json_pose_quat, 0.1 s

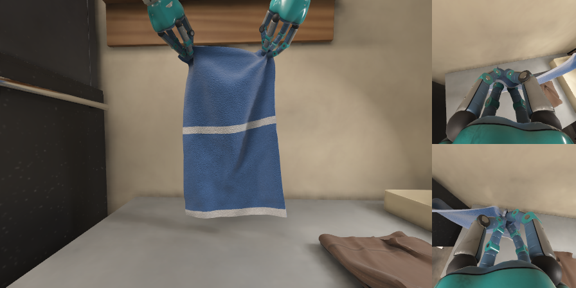R 608 -136 1321, 79 26 -55, -27 -67 -70, 5, tips 0 -4 120, 13 0 122, 0 14 124, -4 0 127. L 624 79 1319, 74 -38 -56, 19 -68 71, 1, tips 0 10 124, 8 0 126, 0 -5 127, -7 0 124. Base. Head 0 3. Camera 168 0 1090, 100 0 -5, 0 -100 0
{"right": {"position": [0.608, -0.136, 1.321], "rotation": [0.288, -0.832, 0.290, -0.375], "gripper": 0.005, "thumb": [0.000, -0.004, 0.120], "index": [0.013, 0.000, 0.122], "middle": [0.000, 0.014, 0.124], "ring": [-0.004, 0.000, 0.127]}, "left": {"position": [0.624, 0.079, 1.319], "rotation": [0.322, 0.849, 0.240, 0.344], "gripper": 0.001, "thumb": [0.000, 0.010, 0.124], "index": [0.008, 0.000, 0.126], "middle": [0.000, -0.005, 0.127], "ring": [-0.007, 0.000, 0.124]}, "base": [0.000, 0.000, 0.000], "head": [0.000, 0.050]}

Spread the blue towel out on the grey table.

{"right": {"position": [0.608, -0.136, 1.322], "rotation": [0.288, -0.832, 0.289, -0.376], "gripper": 0.000, "thumb": [0.000, 0.015, 0.106], "index": [-0.017, 0.000, 0.099], "middle": [0.000, -0.024, 0.094], "ring": [0.037, 0.000, 0.090]}, "left": {"position": [0.624, 0.080, 1.319], "rotation": [0.321, 0.849, 0.240, 0.344], "gripper": 0.000, "thumb": [0.000, -0.018, 0.103], "index": [-0.030, 0.000, 0.090], "middle": [0.000, 0.038, 0.090], "ring": [0.030, 0.000, 0.091]}}
